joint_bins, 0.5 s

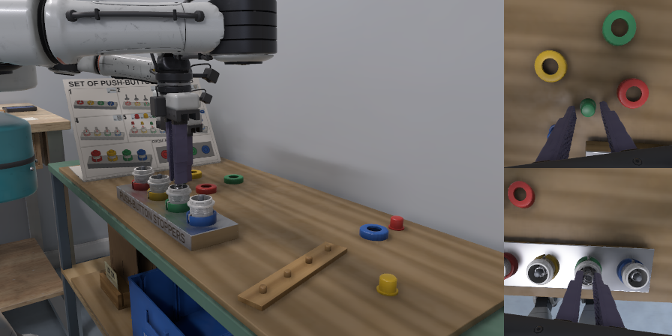R joints 91 38 -92 117 -90 88 -90, 385 -127 111, 0 0 -100, -20 -98 0, 18. L joints 84 19 -94 76 -94 83 -118, 527 88 42, 0 0 -100, 10 -100 0, 42. Torso joints 308. Base. Camera -78 -865 344, 65 72 -25, 75 -67 0

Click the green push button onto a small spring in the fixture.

125 128 126 128 124 126 128 61 126 127 127 126 126 126 128 23 128 128 128 128
